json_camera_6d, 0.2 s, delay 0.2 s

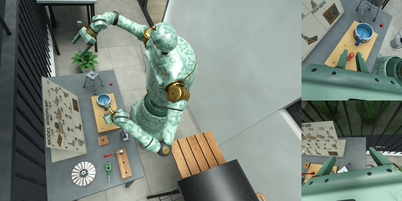R -449 -321 1086, -73 63 26, -55 -77 34, 103. L -267 85 1117, -54 -8 84, 77 -44 45, 27. Base. Camera 1144, 20 -52 -83
{"right": {"position": [-0.449, -0.321, 1.086], "rotation": [-0.415, -0.107, -0.903, -0.546, -0.765, 0.341], "gripper": 0.103}, "left": {"position": [-0.267, 0.085, 1.117], "rotation": [-0.332, -0.894, -0.302, 0.774, -0.441, 0.454], "gripper": 0.027}, "base": [0.000, 0.000, 0.000]}

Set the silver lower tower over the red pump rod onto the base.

{"right": {"position": [-0.434, -0.304, 1.107], "rotation": [-0.401, -0.061, -0.914, -0.599, -0.737, 0.312], "gripper": 0.081}, "left": {"position": [-0.254, 0.088, 1.098], "rotation": [-0.330, -0.897, -0.294, 0.772, -0.436, 0.463], "gripper": 0.027}, "base": [0.000, 0.000, 0.000]}
